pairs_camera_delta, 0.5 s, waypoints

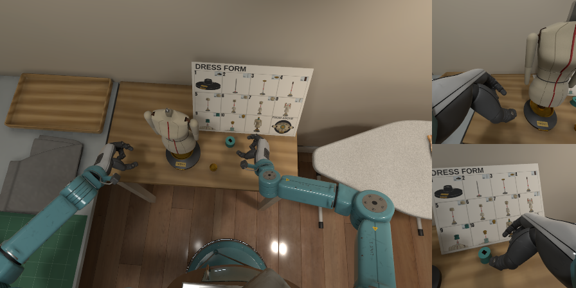R 107 4 1047, -56 -14 82, 58 -77 26, 36, tips 15 11 124, 15 82 125, 6 44 74. L -272 40 913, 54 7 84, 36 88 -31, 25, tips 15 -20 124, 15 -75 126, 6 -44 74. Base. Camera 1095, -1 -33 -95

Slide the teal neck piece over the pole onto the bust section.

R: position x=-19 y=-4 z=+49 rotation rx=+1.0 ry=-0.1 rz=+2.7 grip=-1 thumb thumb_x=+0 thumb_y=+1 thumb_z=+0 index index_x=+0 index_y=+0 index_z=+0 middle middle_x=+0 middle_y=+0 middle_z=-1 | L: position x=+0 y=+0 z=+0 grip=-1 thumb thumb_x=+0 thumb_y=+0 thumb_z=+0 index index_x=+0 index_y=+0 index_z=+0 middle middle_x=+0 middle_y=+0 middle_z=+0
